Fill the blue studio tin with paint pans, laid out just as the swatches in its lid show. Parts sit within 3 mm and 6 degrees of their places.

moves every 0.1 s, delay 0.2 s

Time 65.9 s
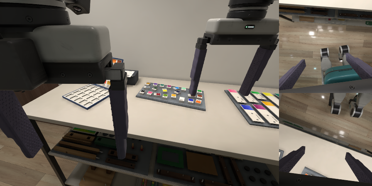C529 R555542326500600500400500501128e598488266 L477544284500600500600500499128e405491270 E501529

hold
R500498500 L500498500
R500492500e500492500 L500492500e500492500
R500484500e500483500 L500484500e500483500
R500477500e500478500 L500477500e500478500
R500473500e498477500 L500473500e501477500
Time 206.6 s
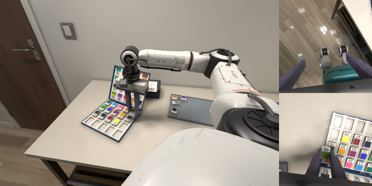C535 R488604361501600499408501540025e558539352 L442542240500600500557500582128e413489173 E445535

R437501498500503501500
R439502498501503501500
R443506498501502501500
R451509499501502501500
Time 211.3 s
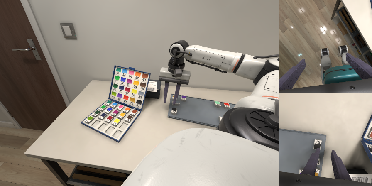C535 R546603382499600500404500529036e598539328 L442542240500600500557500582128e412489173 E445535

R541505536500497499500
R533509534501497499500
R521510525
R511508515501499499500
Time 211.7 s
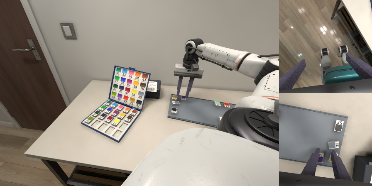C535 R565605397500600499403500525036e596539330 L442542240500600500557500582128e412489173 E445535

R504504508
hold
hold
hold
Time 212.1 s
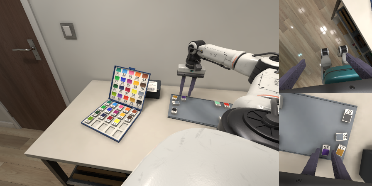C535 R568607401500600500403500524036e595539331 L442542240500600500557500582128e412489173 E445535

R499506500
R499511500
R499513500
R500512500
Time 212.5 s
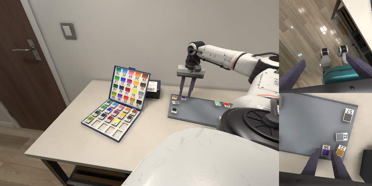C535 R568610401501600500403501524036e595539331 L442542240500600500557500582128e412489173 E445535

R500509500
R499506500
hold
hold
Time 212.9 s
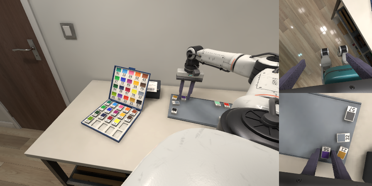C535 R568614401500600500403500524036e594539332 L442542240500600500557500582128e412489173 E445535

R501500500500500500486
hold
hold
hold
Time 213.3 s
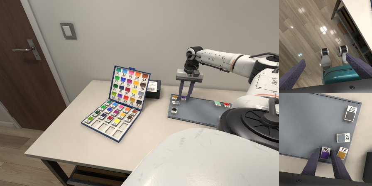C535 R568614401500600500403500524036e594539332 L442542240500600500557500582128e412489173 E445535

hold
R500500500500500500495
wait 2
R500493500
R498485499e502502499
